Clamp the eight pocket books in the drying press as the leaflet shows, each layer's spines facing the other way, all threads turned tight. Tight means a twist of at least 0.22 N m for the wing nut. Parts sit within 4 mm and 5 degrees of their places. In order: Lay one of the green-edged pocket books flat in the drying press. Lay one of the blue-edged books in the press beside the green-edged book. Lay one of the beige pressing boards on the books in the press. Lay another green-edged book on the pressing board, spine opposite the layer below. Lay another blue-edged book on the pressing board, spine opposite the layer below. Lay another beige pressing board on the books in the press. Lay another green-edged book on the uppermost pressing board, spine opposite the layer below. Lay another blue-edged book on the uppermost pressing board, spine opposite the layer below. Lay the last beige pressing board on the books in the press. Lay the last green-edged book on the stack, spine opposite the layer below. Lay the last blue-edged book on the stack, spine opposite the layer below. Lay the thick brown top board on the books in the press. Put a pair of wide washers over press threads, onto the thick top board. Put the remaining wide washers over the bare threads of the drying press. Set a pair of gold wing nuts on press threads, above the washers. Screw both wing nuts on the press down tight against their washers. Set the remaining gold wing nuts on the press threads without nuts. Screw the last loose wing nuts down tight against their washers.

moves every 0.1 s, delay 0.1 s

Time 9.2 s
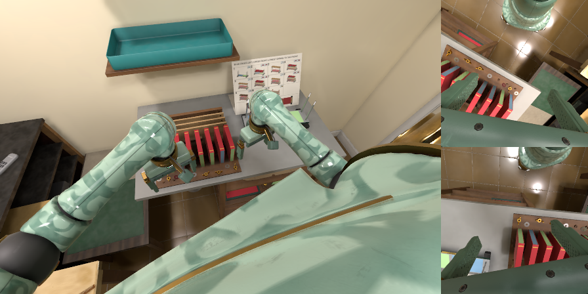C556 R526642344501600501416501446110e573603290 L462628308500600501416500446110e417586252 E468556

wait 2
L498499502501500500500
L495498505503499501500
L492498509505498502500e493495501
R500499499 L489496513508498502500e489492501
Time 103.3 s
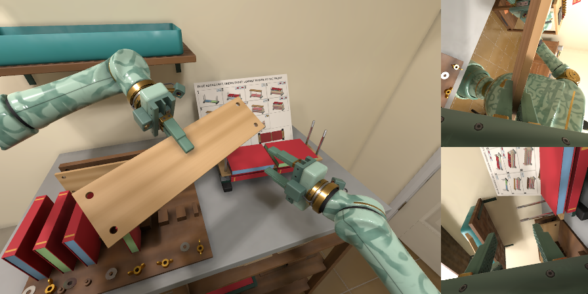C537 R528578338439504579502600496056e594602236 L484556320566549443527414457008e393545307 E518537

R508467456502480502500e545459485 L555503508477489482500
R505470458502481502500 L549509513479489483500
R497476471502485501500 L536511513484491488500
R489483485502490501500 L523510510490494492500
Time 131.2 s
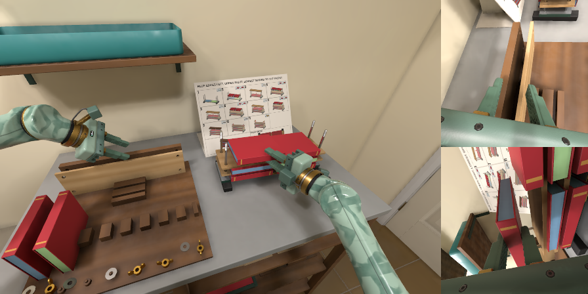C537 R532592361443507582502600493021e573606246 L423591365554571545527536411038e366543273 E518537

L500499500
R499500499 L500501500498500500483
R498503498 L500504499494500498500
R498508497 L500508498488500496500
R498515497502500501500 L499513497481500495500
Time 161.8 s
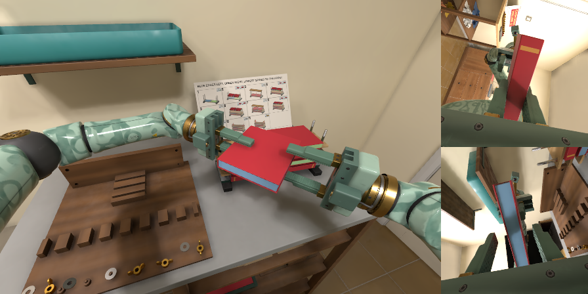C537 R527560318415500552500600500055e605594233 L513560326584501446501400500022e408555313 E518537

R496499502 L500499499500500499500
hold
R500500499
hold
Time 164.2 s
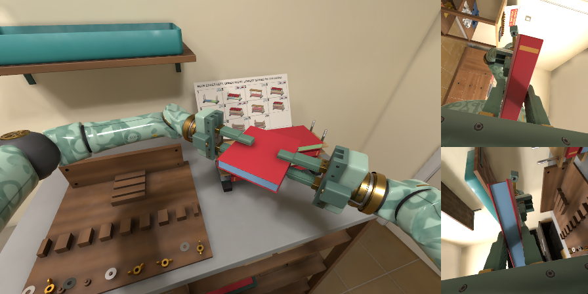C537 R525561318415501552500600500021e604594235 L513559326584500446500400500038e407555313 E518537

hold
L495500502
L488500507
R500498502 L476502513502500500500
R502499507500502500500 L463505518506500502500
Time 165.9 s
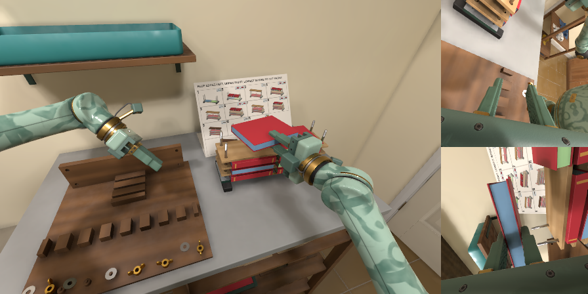C537 R531574356457505590502600495021e575606246 L453588343571569488526458413038e375545288 E518537

R487522506499514500500 L457505515530500510500
R489516502500509500500 L459502514529500509500
R493509500500506500500 L464500516526500508500
L470500520520500506500
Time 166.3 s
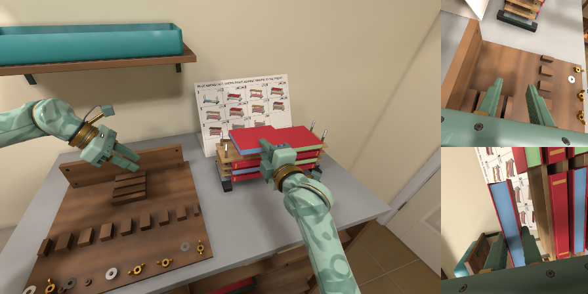C537 R526583360476507597501600493021e553611243 L434591350561576521529503404038e367543274 E518537

R499500499 L477502525511500504500
L485505530502500501500
L490507532493500498500
L491508531486500496500
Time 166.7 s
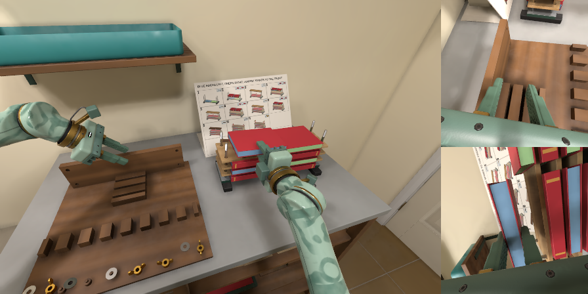C537 R525584360479508597501600492021e550611242 L424592361557575535528522407038e367543274 E518537

L492506525486499496500
L496503517489499497500
L498501508493500498500
hold
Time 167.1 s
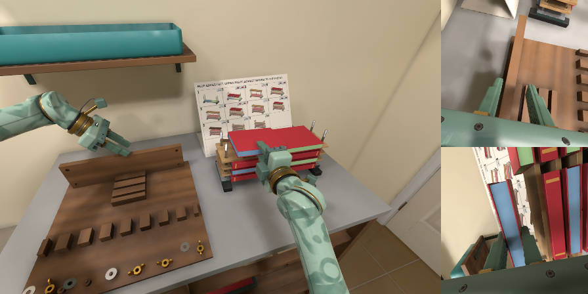C538 R525584360479508597501600492021e550611242 L420594371561577521529503404038e375546289 E518537

R500498499 L500499500
hold
hold
hold
R499502499501499499500 L500502499501499500493
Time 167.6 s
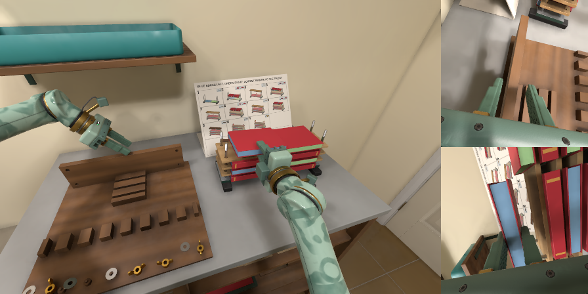C537 R525584360479508597501600492021e550611242 L420595372562577518529500404038e376546291 E518537

R498506499 L500506499
R498513500502499499500 L500512499501499501500e500499501
R498517500 L500517500
R499516499 L500518500
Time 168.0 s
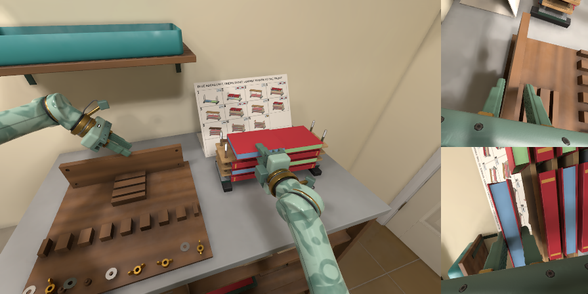C537 R525588360477507597503600493021e552612241 L420598372561577520530501405031e376546290 E518537

R500510499 L499518499
R500503499 L499514499
R500500499 L500508499501500500500
L500503499
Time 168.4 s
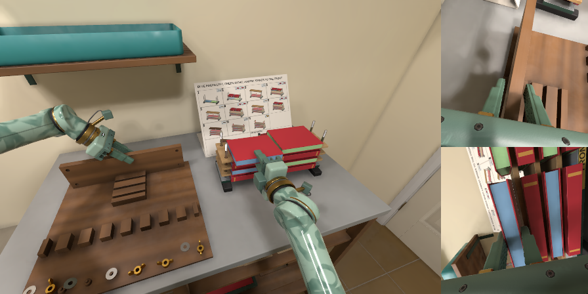C537 R525593360477507597503600494021e552613240 L420605373561577520530501405031e377548291 E518537

L500500499
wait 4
R500498499
hold
hold
R500498499
hold
R500498499501499500534 L500499500500500500469
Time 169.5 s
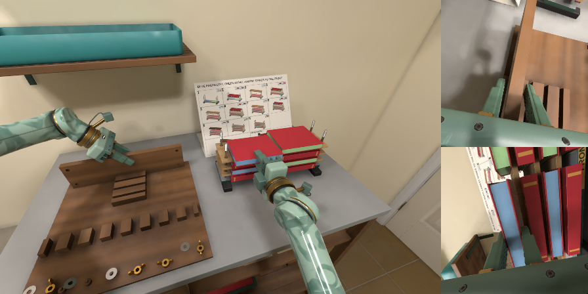C537 R525593360477507597503600494021e552613240 L420606373561577521530502405031e377548291 E518537

hold
hold
hold
hold
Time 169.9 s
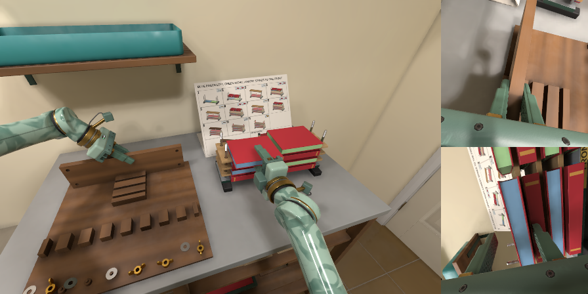C537 R525592360476506597503600494055e553613240 L420606373561577520530502405018e377548291 E518537

R502500495 L500495500
R503499488 L500489499
R504495481500501501500 L502481496503500500500
R505491479 L503477491505500501500
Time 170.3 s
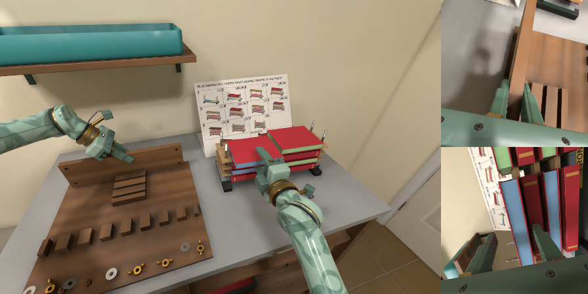C538 R525592355477506597502600494055e553614236 L421603372561577522530503405018e376547289 E518537

R503487489499501501500 L504480482509500503500
R500485503e490498509 L507486475511500503500
R496488514500501500500e489494516 L508490472513500503500
R495494520e493492518 L509493470511500503500
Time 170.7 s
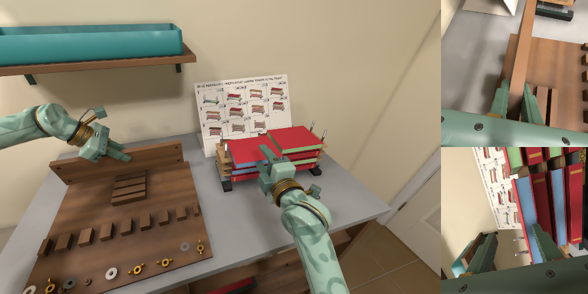C537 R526586355478507597502600493056e551614238 L423597363556575535530521407018e368544276 E518537

R496498517 L509494469508501502500
R498499511 L509495471507501502500
L507496478505501501500
L504498486
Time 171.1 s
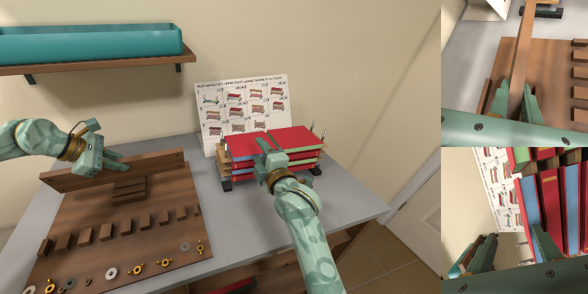C537 R524586361478507597502600494056e550611242 L426595353554573543529531410018e364542267 E518537

L502499493501500500500
R500500500
L500498499
hold
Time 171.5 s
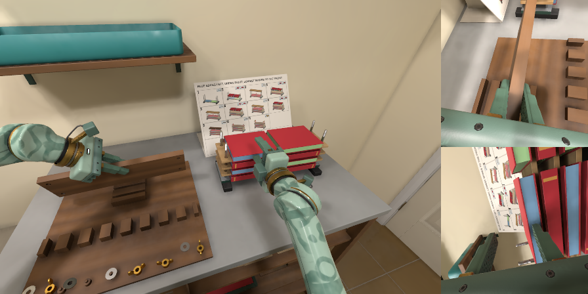C537 R524586361478507597502600494055e550611242 L427595350554572543529532410018e363541264 E518537

hold
hold
hold
R500500500
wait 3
R500500500 L504492495497500499500
R500500501 L509484490492499496500
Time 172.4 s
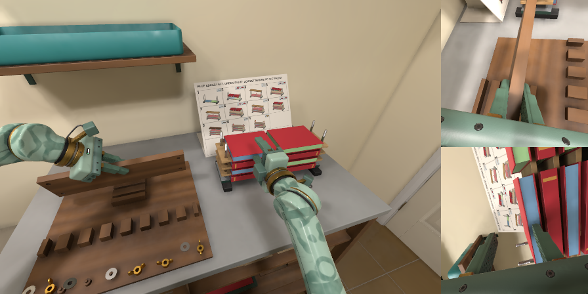C537 R524586361478507597502600493055e550611242 L427595350554572543529532410018e363541264 E518537

L516474484486497491500
L524467478480495487500
R501498495 L530465476477495485500
R502495489500499500500 L534467477476495484500
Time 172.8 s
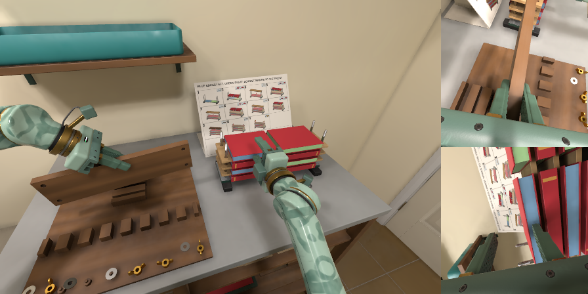C537 R524586361478507597502600494055e550611242 L437582341565572526538499407018e363541265 E518537

R499490481500496501500 L536469480475495484500
R495485475501493501500 L537470483475495484500
R489480471502488501500 L539471486474495483500
R483478470502485501500e531500497 L539473488474495483500
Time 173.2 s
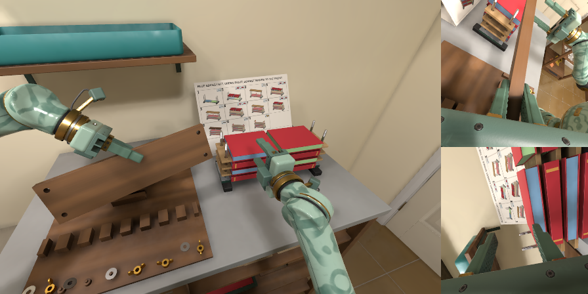C537 R523582353471506596501600494055e554613239 L450571335578562509540462417018e365541270 E518537

R482478470502483501500e531497500 L538475492474495484500
R482477469502483501500 L538477495474495484500
R483478467502483500500 L538480499475495484500
R484478466502484500500 L538482503475495483500e513503523
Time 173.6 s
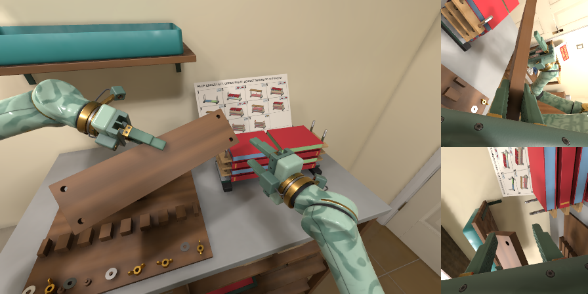C537 R515572340450503586501600497055e566612238 L467562332590542495532425442018e369543279 E518537

R485479466502484501500 L538486508474494483500e516503525
R486480467502485501500 L537490512474494484500e518509525
R485483475501487501500 L535498515475495485500e520515525
R484487485501490501500 L532504518477495486500e521517524
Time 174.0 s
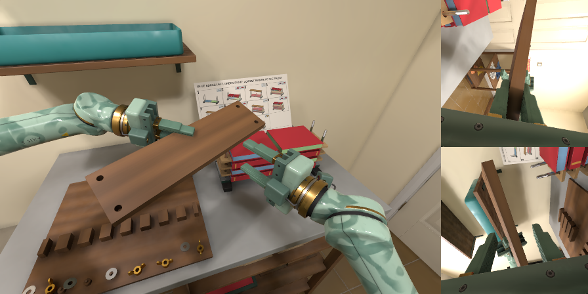C537 R509564326433501574500600499055e578609239 L483557336598517491514404476018e375545289 E518537

R483493497501494500500 L525506517482496489500e518516519
R484496507 L516506512488497492500e513512512
R484497512 L507502505
R485498512
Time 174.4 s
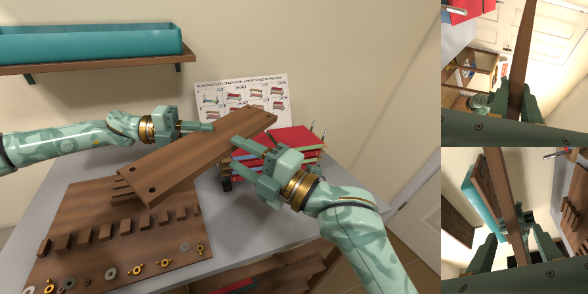C538 R501561327428500569500600500055e576606245 L493560342600501494501400499018e383552297 E518537

R490499509 L500499499499500500500
R494500505
R497500502 L500499500499500499500
hold
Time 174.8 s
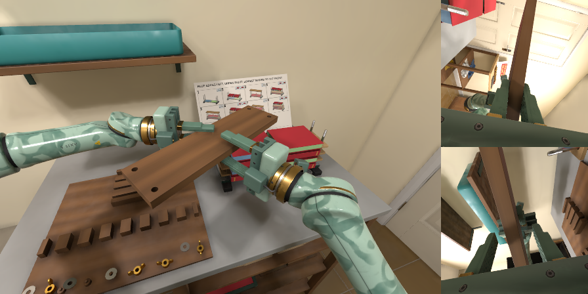C537 R498561330428500569500600500055e574605247 L493560342600501494501400499018e383552298 E518537

R500499499 L500498499499500499500
hold
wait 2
R499499499500500500460
R499498500500500500460
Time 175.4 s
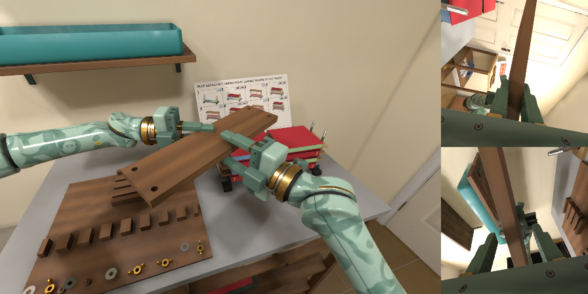C537 R498561330428500569500600500055e574605247 L493560342600500494500400500018e383552298 E518537

R499498500500499500460
R500499499500500500482
R500499499
hold
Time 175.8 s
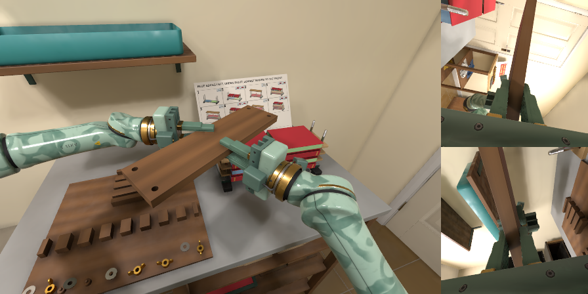C537 R498561330427500569500600500017e573605248 L493560342600500494500400500018e383552297 E518537

hold
L500499499
L500500499500500500516
hold
hold
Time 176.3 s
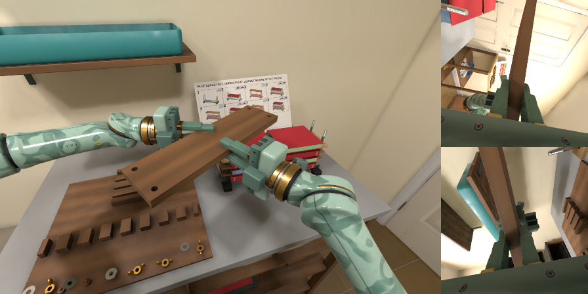C537 R498561330427500569500600500018e573605248 L493560342600500494500400500018e383552298 E518537

hold
L498499499
L491499499
L481499500
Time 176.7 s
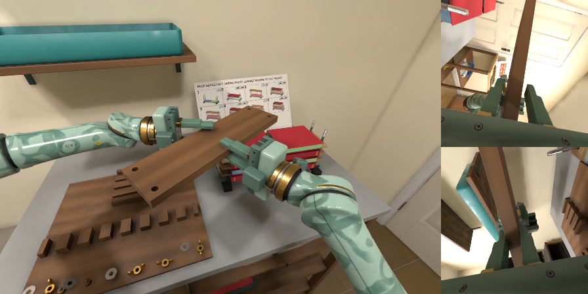C537 R498561330428501569500600500018e573605248 L491560342600500494500400500034e382552297 E518537

L465501500501501501500
L454504498503502503500
L456510491506506508500
L464517484510510514500
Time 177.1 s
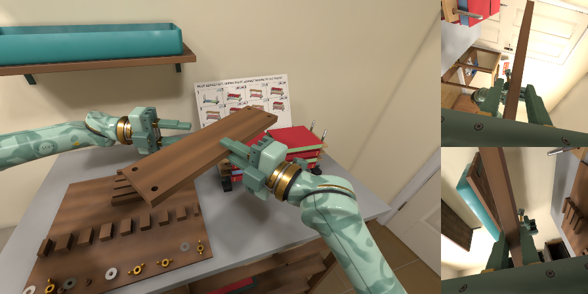C537 R498561330428501569500600500018e574605248 L476561342600504492504400497034e377550291 E518537

L472522479513513519500
R502499500 L476525477515514521500
R506501507501502501500e497502499 L475524477515515522500
R512503516501505501500 L473522479515516523500
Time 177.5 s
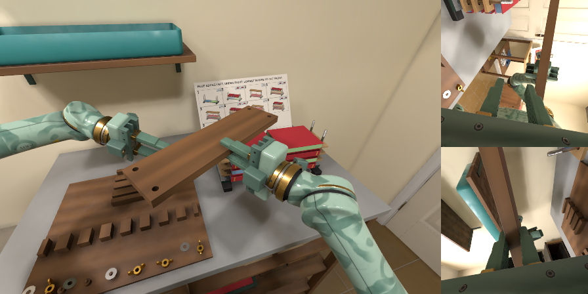C537 R498561331428501569500600500018e574605248 L464571333592533479528407475034e373546286 E518537

R520507526501509501500 L471520483516516523500
R527510533500512500500 L470517486516515523500
R532512536500514500500e491502500 L468513488516515523500
R534512537501514501500e490502500 L466509491516515523500
